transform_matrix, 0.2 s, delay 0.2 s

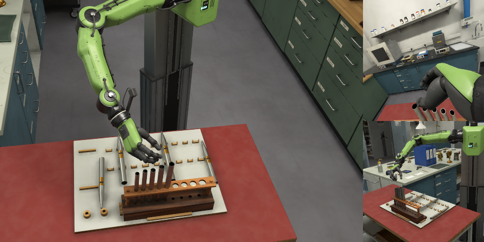R 520 -543 1227, 52 58 -62, 77 -64 4, 27, tips 15 26 125, 23 68 125, 6 68 125, -10 40 66. Base. Camera 1192 -1070 2167, -54 49 -68, 63 77 6
matrix: 0.376 0.766 0.521 0.520 0.497 -0.641 0.585 -0.543 0.782 0.039 -0.622 1.227; gripper: 0.027; thumb: 0.015 0.026 0.125; index: 0.023 0.068 0.125; middle: 0.006 0.068 0.125; ring: -0.010 0.040 0.066
base: 0.000 0.000 0.000

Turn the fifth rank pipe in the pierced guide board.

matrix: 0.375 0.766 0.522 0.521 0.497 -0.641 0.585 -0.543 0.783 0.040 -0.621 1.193; ring: -0.010 0.040 0.065
